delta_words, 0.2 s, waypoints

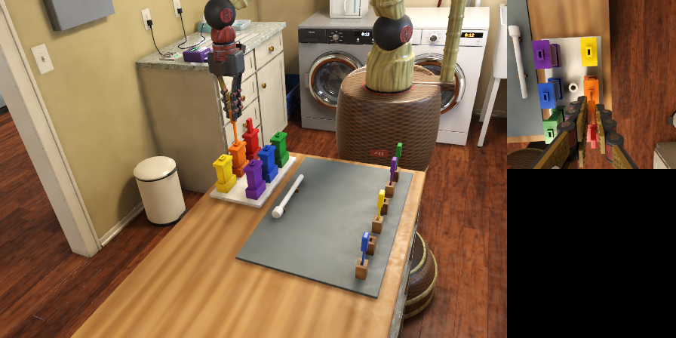R -110 484 1107, -1 100 0, -89 -1 45, 11. Base. Camera 708, -5 53 85, 100 10 0

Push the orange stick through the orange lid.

R right 2 down 36 away 1 tipaway 0 close 11 B500500500
